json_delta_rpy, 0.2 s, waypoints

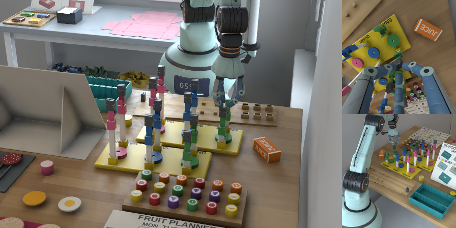R 583 192 174, 1 -3 -100, 88 48 0, 17, tips 0 -15 146, 14 8 146, -15 9 146. Base. Camera 1990 338 862, -87 -19 -46, -22 98 1

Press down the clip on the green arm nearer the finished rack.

{"arm": {"position": {"x": -0.1, "y": -1.0, "z": 0.0}, "grip": 0.07, "thumb": {"thumb_x": 0.0, "thumb_y": 4.0, "thumb_z": 0.0}, "index": {"index_x": -4.0, "index_y": -2.0, "index_z": 0.0}, "middle": {"middle_x": 2.2, "middle_y": -1.5, "middle_z": 0.0}}, "base": {"forward": -0.1, "left": 0.1, "turn_left": 0.0}}
